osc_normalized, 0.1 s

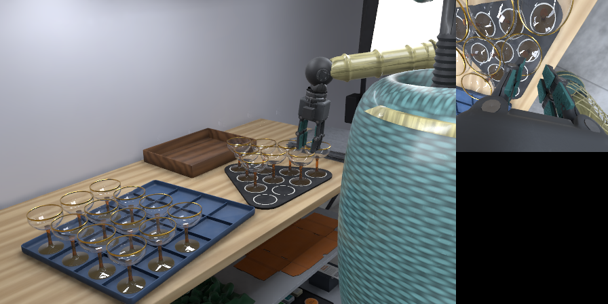R 577 -399 153, 13 2 -99, -98 -15 -13, 36. Camera -215 770 631, 66 -67 -34, -72 -69 -3

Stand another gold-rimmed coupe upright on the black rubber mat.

[-0.005, 0.149, 0.013, -0.003, 0.005, -0.001, 0.36]
